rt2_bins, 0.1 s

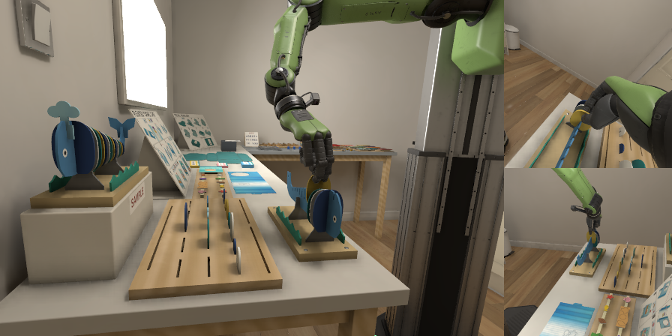R 365 -445 143, 2 19 -98, 88 46 11, 0, tips 16 40 124, 21 55 124, 5 53 124, -10 40 66. Base. Camera 904 -457 250, -96 -22 -18, -23 97 3

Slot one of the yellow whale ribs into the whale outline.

0 128 128 129 128 128 128 255 128 128 128 128 128 128 128 128 128 128 128 128 128 128 128
